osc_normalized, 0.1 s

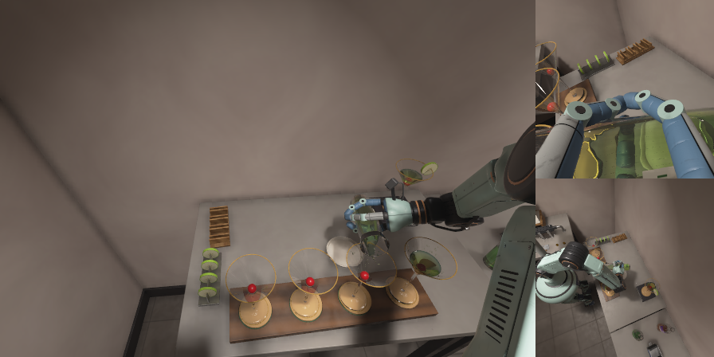R 470 -55 225, 28 89 -37, 60 -46 -65, 7, tips 0 -4 144, 7 2 145, -21 12 144. Base. Camera 53 204 751, 75 -6 -66, -8 -100 0

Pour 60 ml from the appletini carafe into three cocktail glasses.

[0.000, 0.000, 0.007, -0.002, -0.015, 0.000, 0.76, -0.013, -0.003, 0.006, 0.010, 0.031, 0.041, 0.037, -0.022, -0.034, 0.000, 0.000, 0.000]
